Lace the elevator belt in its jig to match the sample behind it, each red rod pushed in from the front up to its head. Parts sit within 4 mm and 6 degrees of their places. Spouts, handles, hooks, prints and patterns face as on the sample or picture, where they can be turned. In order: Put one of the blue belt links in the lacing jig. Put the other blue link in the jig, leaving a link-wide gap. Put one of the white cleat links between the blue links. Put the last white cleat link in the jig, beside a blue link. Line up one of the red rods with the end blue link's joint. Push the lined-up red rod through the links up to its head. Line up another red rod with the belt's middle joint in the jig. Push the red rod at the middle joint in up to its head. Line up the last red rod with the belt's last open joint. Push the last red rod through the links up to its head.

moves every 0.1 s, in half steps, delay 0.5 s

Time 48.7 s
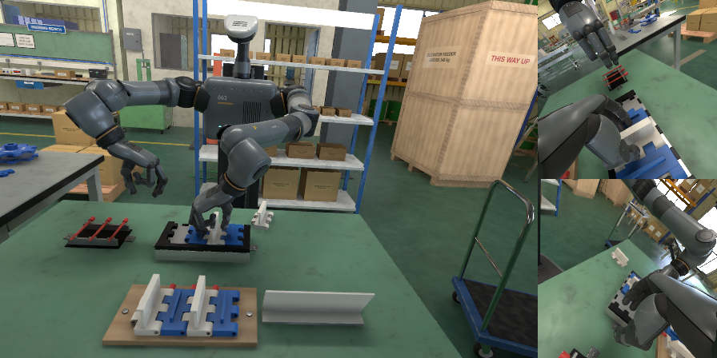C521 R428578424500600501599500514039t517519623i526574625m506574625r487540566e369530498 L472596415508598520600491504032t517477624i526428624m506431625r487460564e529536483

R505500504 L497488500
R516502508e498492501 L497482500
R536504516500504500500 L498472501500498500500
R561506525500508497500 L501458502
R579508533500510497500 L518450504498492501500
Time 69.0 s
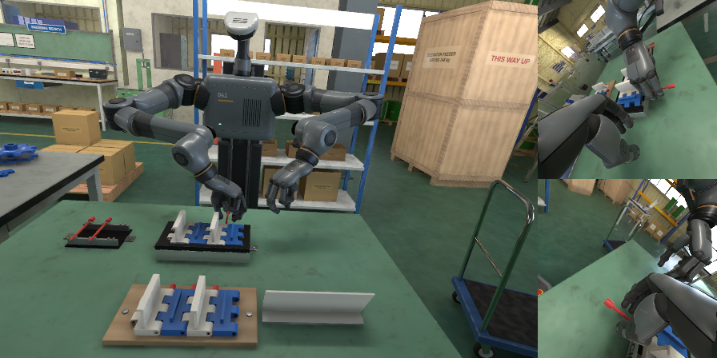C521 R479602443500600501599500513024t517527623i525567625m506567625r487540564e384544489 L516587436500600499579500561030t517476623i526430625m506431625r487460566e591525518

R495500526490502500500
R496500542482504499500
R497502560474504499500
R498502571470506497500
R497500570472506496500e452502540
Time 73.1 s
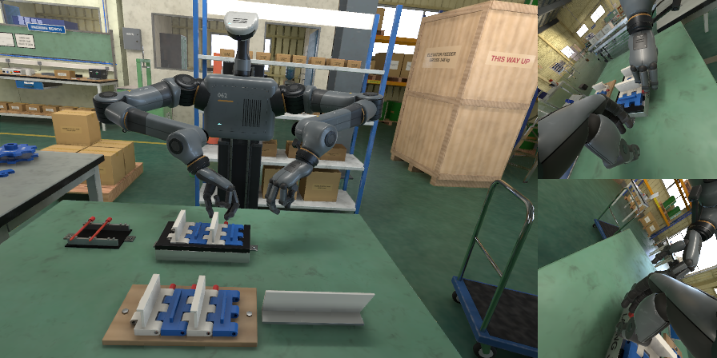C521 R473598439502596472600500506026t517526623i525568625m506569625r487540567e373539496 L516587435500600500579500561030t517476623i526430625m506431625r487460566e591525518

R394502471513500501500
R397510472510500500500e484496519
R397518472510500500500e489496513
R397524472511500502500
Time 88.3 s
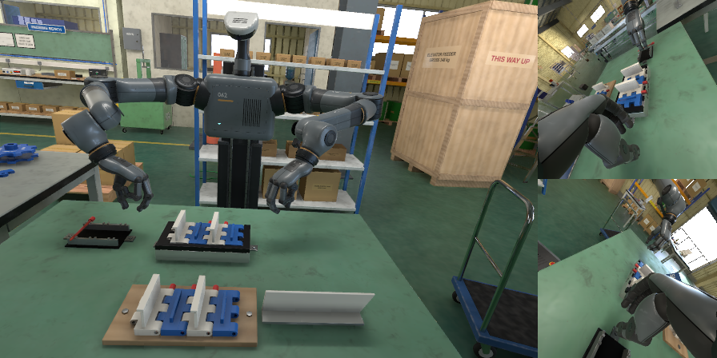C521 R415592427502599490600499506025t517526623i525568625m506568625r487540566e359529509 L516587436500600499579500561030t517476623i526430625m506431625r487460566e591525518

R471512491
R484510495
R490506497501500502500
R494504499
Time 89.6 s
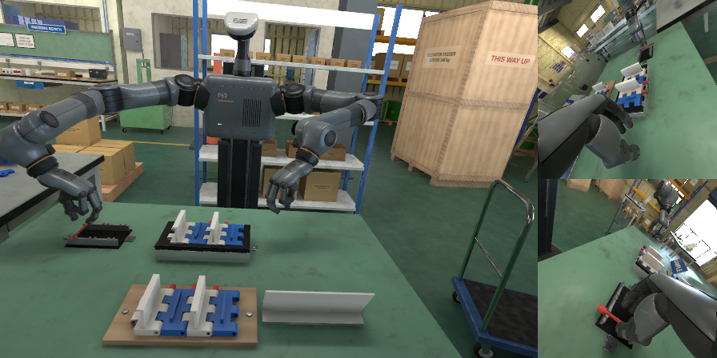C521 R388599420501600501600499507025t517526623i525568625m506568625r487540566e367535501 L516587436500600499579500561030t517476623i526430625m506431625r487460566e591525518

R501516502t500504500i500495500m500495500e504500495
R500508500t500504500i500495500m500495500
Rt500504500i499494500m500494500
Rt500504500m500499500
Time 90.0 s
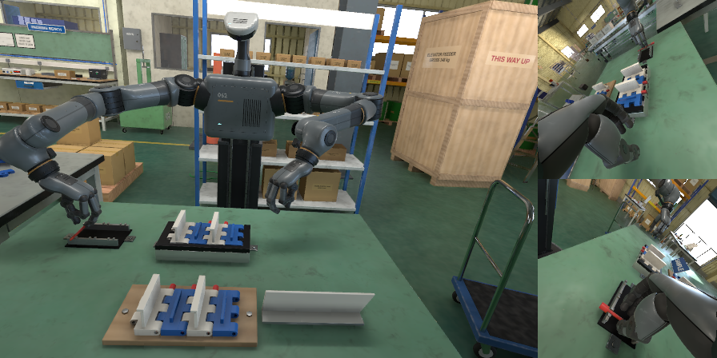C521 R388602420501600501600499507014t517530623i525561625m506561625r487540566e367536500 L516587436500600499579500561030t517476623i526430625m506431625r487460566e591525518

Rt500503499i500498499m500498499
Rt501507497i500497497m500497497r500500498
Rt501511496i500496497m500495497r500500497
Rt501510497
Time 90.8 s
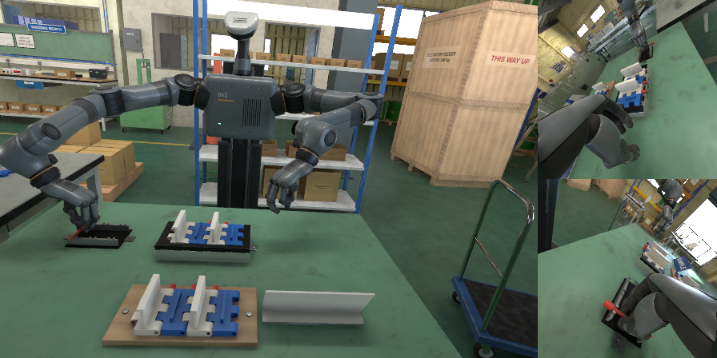C521 R388606420501600501600499507002t517536623i524554624m506554625r487540565e368537500 L516587436500600499579500561030t517476623i526430625m506431625r487460566e591525518

R500468500
R501470502
R501480502r500501498
R500492500
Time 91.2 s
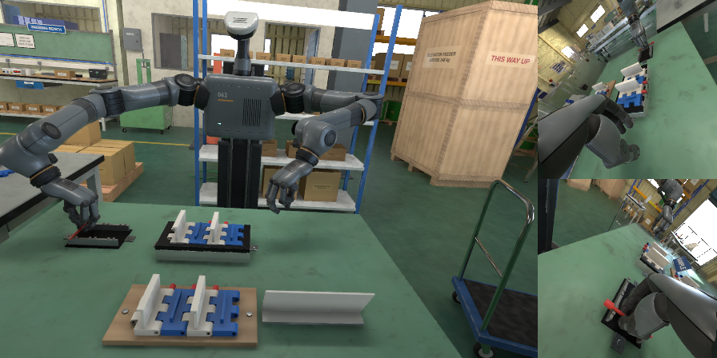C521 R388605420501600501600499507001t517536623i524554625m506554625r487540561e368537500 L516587436500600499579500561030t517476623i526430625m506431625r487460566e591525518

hold
R500500500r500501499
hold
R501498502
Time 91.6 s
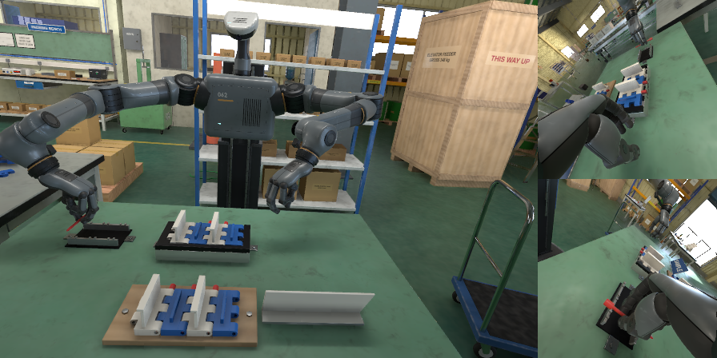C521 R389599420501600500600499507001t517536623i524554625m506554624r487540559e367534501 L516587436500600499579500561030t517476623i526430625m506431625r487460566e591525518

R510498507
R525500514
R547498527
R570496541
R586496549497500500500e471480534
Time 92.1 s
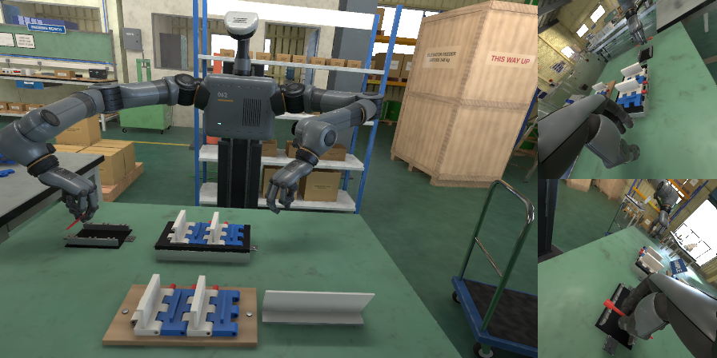C521 R389598420501600501600499507001t517536623i524554625m506554624r487542557e367534501 L516587436500600499579500561030t517476623i526430625m506431625r487460566e591525518

R595496552
R598496552
R597500550499500498500
R598500549
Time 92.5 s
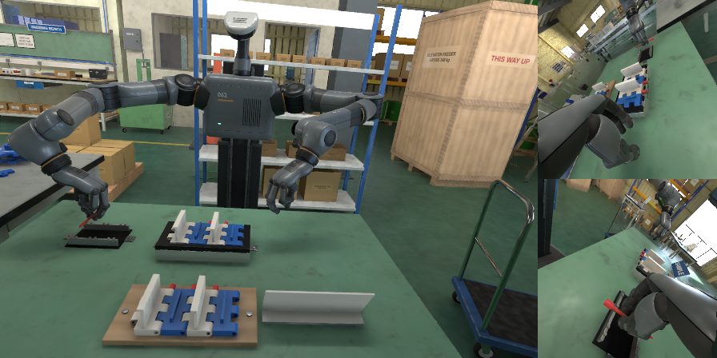C521 R396598424501600501600499507001t517536623i524554625m506554624r487542557e364533504 L516587436500600499579500561030t517476623i526430625m506431625r487460566e591525518

R600500548e502492496
R599502546499500498500
R598504542
R597510538
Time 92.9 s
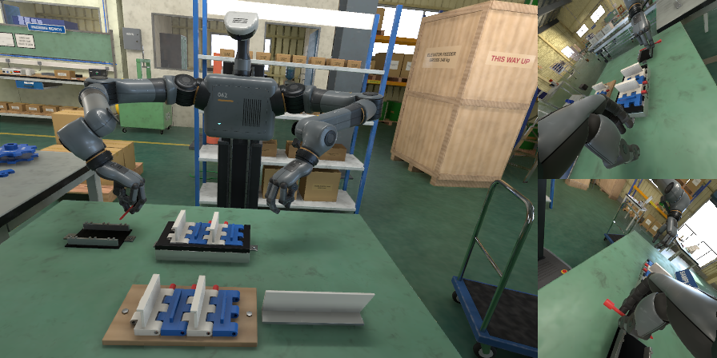C521 R416597435500600499600500506001t517536623i524554625m506554624r487542557e359530510 L516587436500600499579500561030t517476623i526430625m506431625r487460566e591525518

R592514527497500500500
R570516511
R546518498
R523514491
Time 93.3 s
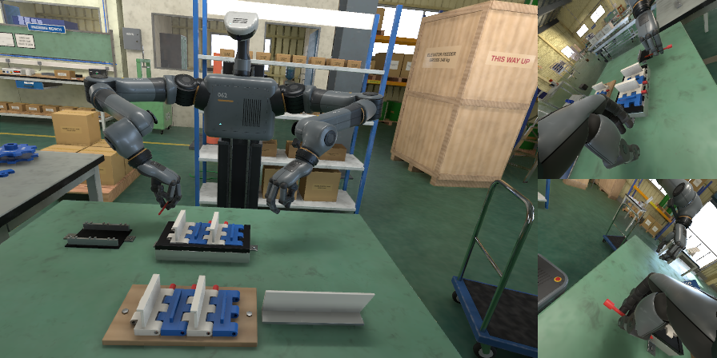C521 R437597446500600498600500506001t517536623i524554625m506554624r487542557e359529510 L516587436500600499579500561030t517476623i526430625m506431625r487460566e591525518

R509508488
R500504490
R501502494
R500500497
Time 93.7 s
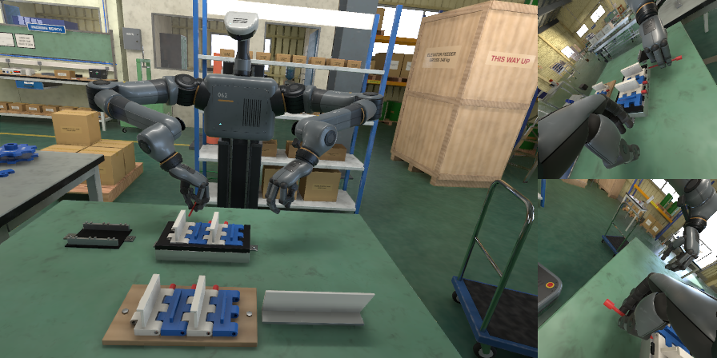C521 R455600450500600497600500506001t517536623i524554625m506554624r487542557e363533504 L516587436500600499579500561030t517476623i526430625m506431625r487460566e591525518

hold
R499498498
Re502490496
hold
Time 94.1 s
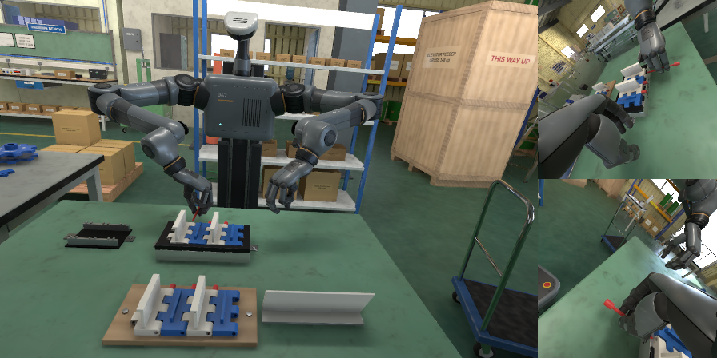C521 R457602448500600497600500506001t517536623i524554625m506554624r487542557e366535502 L516587436500600499579500561030t517476623i526430625m506431625r487460566e591525518

hold
R500500500503498500500
R500500497503496500500
R502500493503496500500
R503500490504496499500
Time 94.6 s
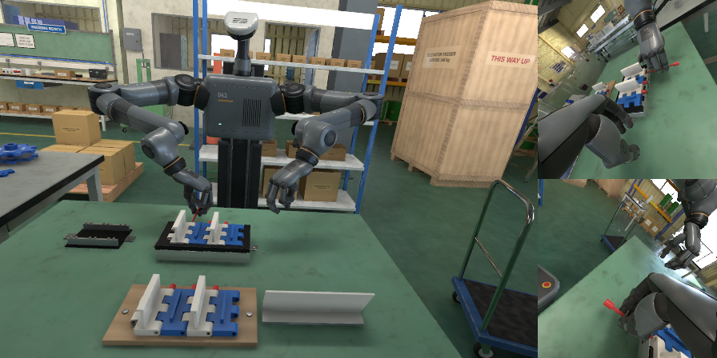C521 R457602447501600497600500506001t517536623i524554625m506554624r487542557e366534501 L516587436500600499579500561030t517476623i526430625m506431625r487460566e591525518

R503500488503496500500
R502500486
R499500486
R501500484
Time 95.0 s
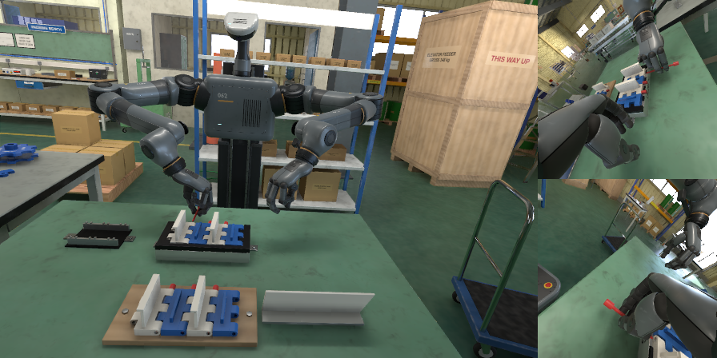C521 R457602447500600498600500507001t517536623i524554625m506554624r487542557e367534500 L516587436500600499579500561030t517476623i526430625m506431625r487460566e591525518

R501500484
R501500484
hold
hold
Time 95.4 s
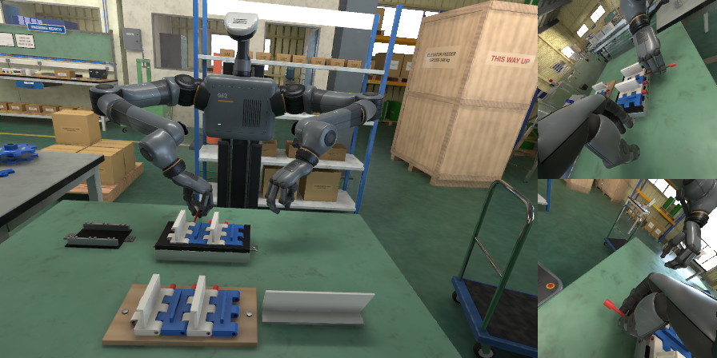C521 R457602445500600500599500510001t517536623i524554625m506554624r487542557e369535498 L516587436500600499579500561030t517476623i526430625m506431625r487460566e591525518

hold
Rt501507498i500495498m500497499r500501500
Rt500502499i500498499m500499499r500501500
Rt500499500i500501500m500501500r500499500
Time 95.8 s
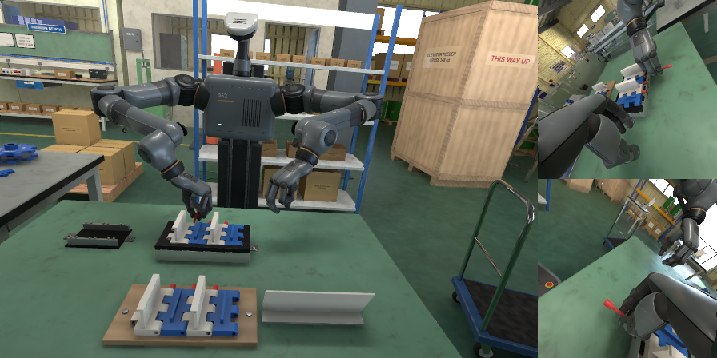C521 R457602442500600500599500510001t517536623i524554625m506554625r487542557e371536497 L516587436500600499579500561030t517476623i526430625m506431625r487460566e591525518

Rt500499500i500502500r500499500
Rt500498500i500502500m500502500
Rt500498500i500503500m500503500
Rt500495500i501507500m500507500r500500502
Rt500491500i501511500m500511500r500499505
Rt500493500r500499505
Rt500497500r500499506
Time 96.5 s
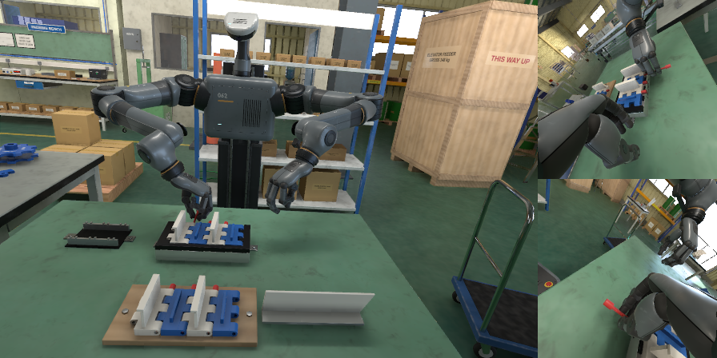C521 R457602441500600500600500510004t517535623i524555625m506555625r487542557e371536497 L516587436500600499579500561030t517476623i526430625m506431625r487460566e591525518

Rr500499505
hold
Rr500500502
hold
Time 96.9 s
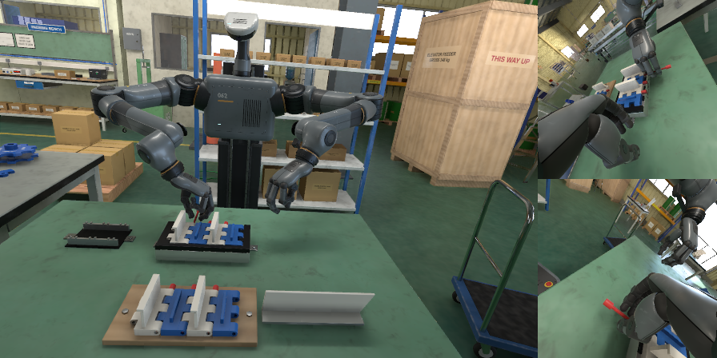C521 R457602441500600500600500510016t517530623i525562625m506562625r487541559e371536497 L516587436500600499579500561030t517476623i526430625m506431625r487460566e591525518

R498500501
R496500508497500500500
R493498518492502499500
R493498535484502499500
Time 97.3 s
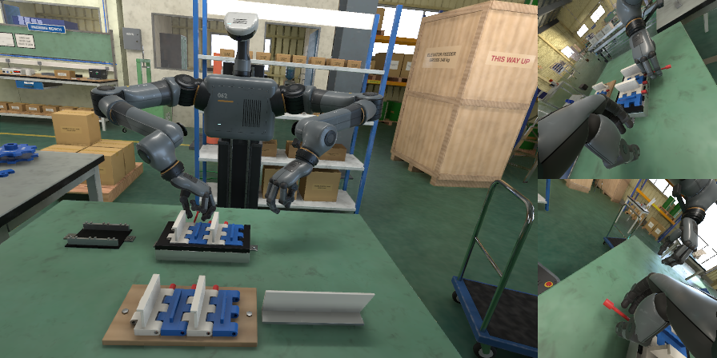C521 R457602441500600500600500510025t517526623i525567625m506567625r487540566e371536497 L516587436500600499579500561030t517476623i526430625m506431625r487460566e591525518

R494500552479502498500
R494502566473504497500
R495500574470504497500
R493498565475502496500
R490500550483502497500
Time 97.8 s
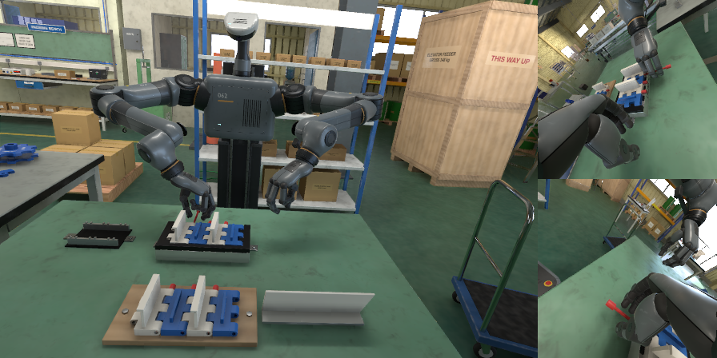C521 R457602443501600497600500509025t517526623i525567625m506567625r487540566e369535499 L516587436500600499579500561030t517476623i526430625m506431625r487460566e591525518

R481500524492500499500
R474502502
R482502493
hold
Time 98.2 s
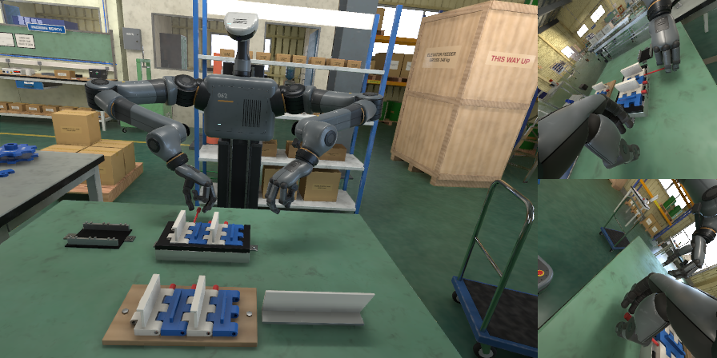C521 R455602455501598478600500506025t517526623i525567625m506567625r487540566e359532510 L516587436500600499579500561030t517476623i526430625m506431625r487460566e591525518

hold
hold
R500500493498500501500
R498500484
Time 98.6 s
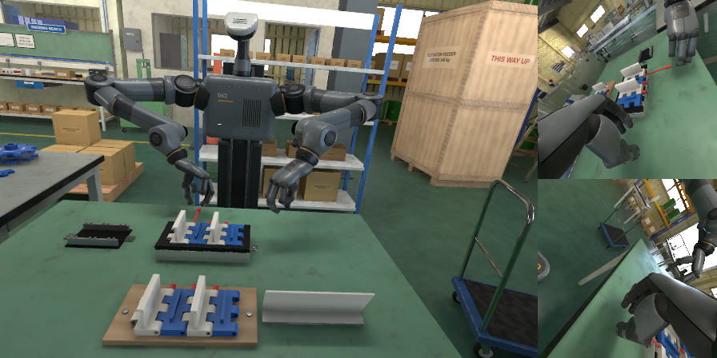C521 R452602461503595470600499506025t517526623i525567625m506567625r487540566e354529518 L516587436500600499579500561030t517476623i526430625m506431625r487460566e591525518

R500500483
R501500484
R501498482e508496487
R504496475
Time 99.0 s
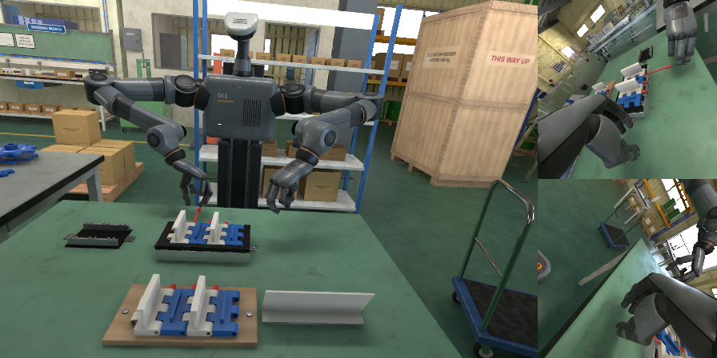C521 R451602460503595470600499506025t517526623i525567625m506567625r487540566e354529518 L516587436500600499579500561030t517476623i526430625m506431625r487460566e591525518

R503498460500502500500
R502502449
R502502442m500501500
R502502442
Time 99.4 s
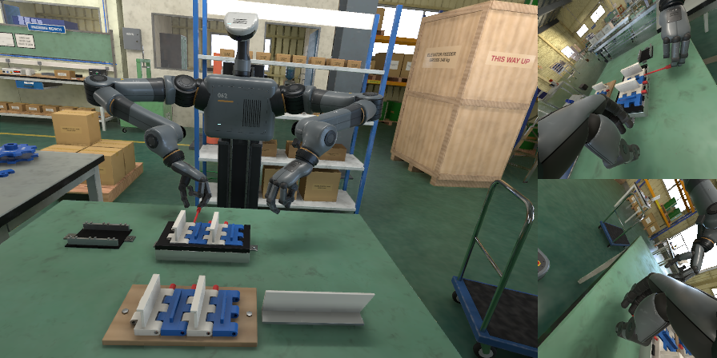C521 R451602457502595470600499506024t517526623i525567625m506567625r487540566e355530516 L516587436500600499579500561030t517476623i526430625m506431625r487460566e591525518

R503500443
R504500445
R501502457
R500500473m500501501
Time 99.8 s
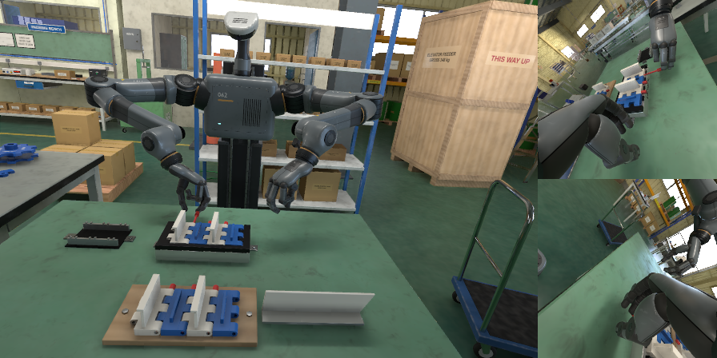C521 R452602448502596471600499506024t517526623i525567625m506567624r487540566e358530512 L516587436500600499579500561030t517476623i526430625m506431625r487460566e591525518

R500500480
R498500474m500503502
R498500474
hold
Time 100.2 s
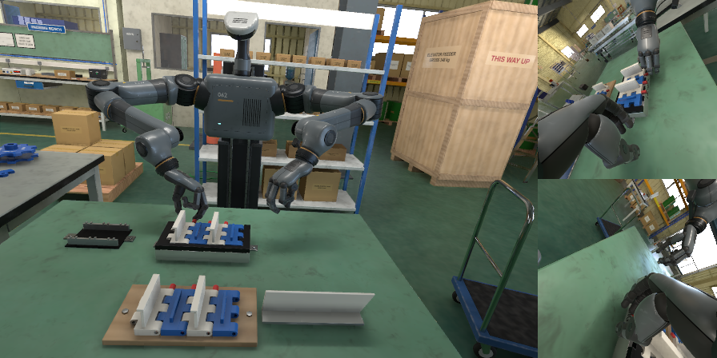C521 R452603437502596471600499506024t517526623i525567625m506567624r487540566e362533506 L516587436500600499579500561030t517476623i526430625m506431625r487460566e591525518

Rm500504502
R498500474 L502504493
R498500477m500505503 L501504494500498500500
R497498485m500506503
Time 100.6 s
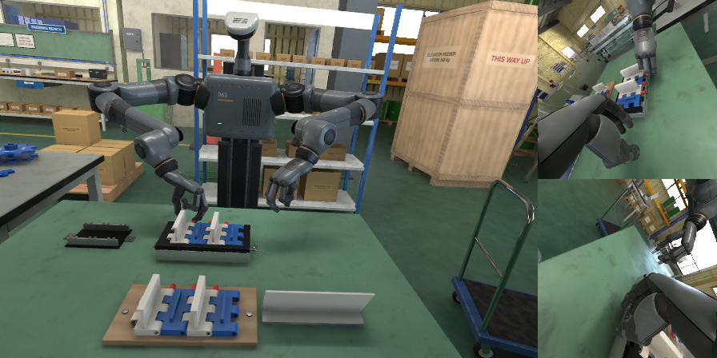C521 R453603436503596472600499507024t517526623i525567625m506566624r487540566e364534504 L515586437500600499579500561030t517476623i526430625m506431625r487460566e591525518

R496496498
R490486517 L501504494
R482468536e471468534
R470446544m500499500e467452539
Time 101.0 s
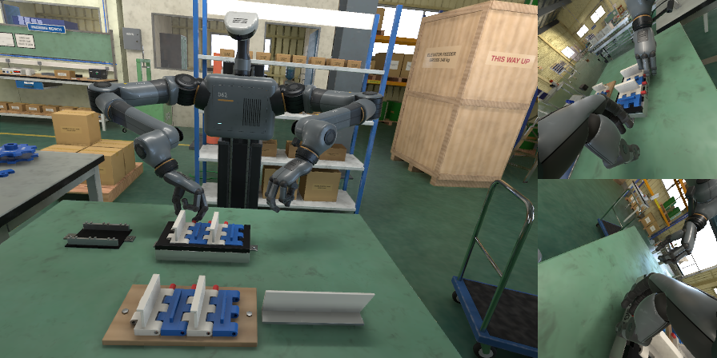C521 R453603436503596472600499507024t517526623i525567625m506565623r487540566e364534504 L516587437500600499579500561030t517476623i526430625m506431625r487460566e591525518

R466430538m500497499
R470440527500500500500
R479456515m500498499
R487474509m500499499
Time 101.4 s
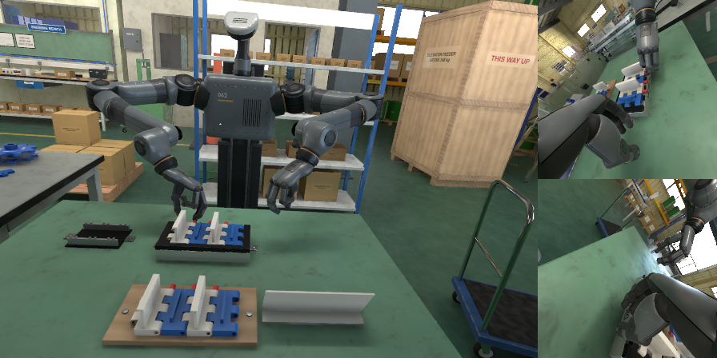C521 R451601438502596470600499506026t517526623i525567625m506571626r487540566e362533506 L516587435500600499579500562030t517476623i526430625m506431625r487460566e591525518

R492482506
R494490505
R497494502
R498496501
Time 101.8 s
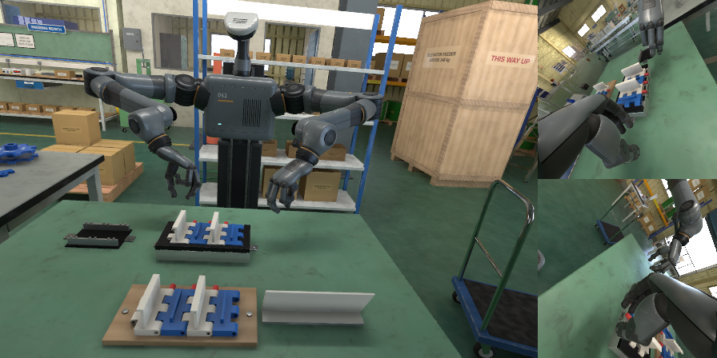C521 R445588446502595469600500506025t517526623i525567625m506568625r487540566e356523515 L516587436500600499579500562030t517476623i526430625m506431625r487460566e591525518

hold
hold
hold
hold
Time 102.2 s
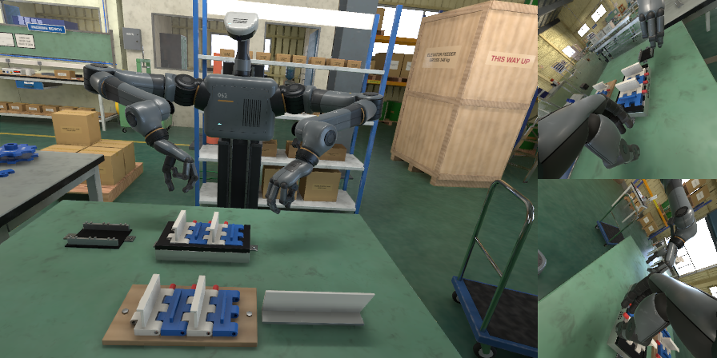C521 R443584447502595470600500506025t517526623i525567625m506567624r487540566e355520518 L516587436500600499579500562030t517476623i526430625m506431625r487460566e591525518

hold
hold
hold
hold
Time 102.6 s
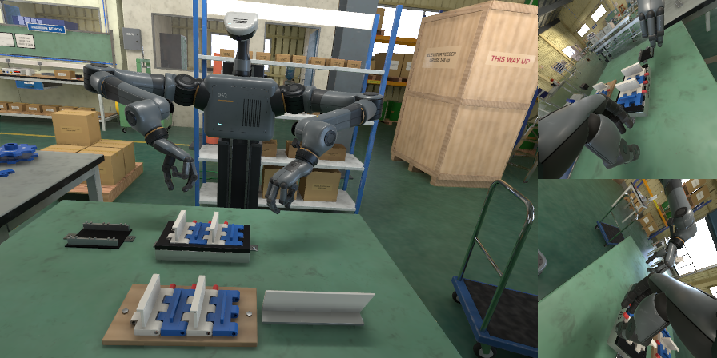C521 R443584447502595470600500506025t517526623i525567625m506568624r487540566e354520518 L516587436500600499579500562030t517476623i526430625m506431625r487460566e591525518

hold
hold
hold
hold
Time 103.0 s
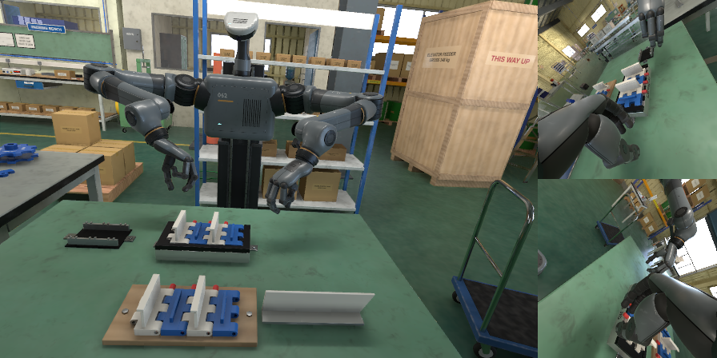C521 R443584447502595470600500506025t517526623i525567625m506568624r487540566e354520518 L516587436500600499579500562030t517476623i526430625m506431625r487460566e591525518

done
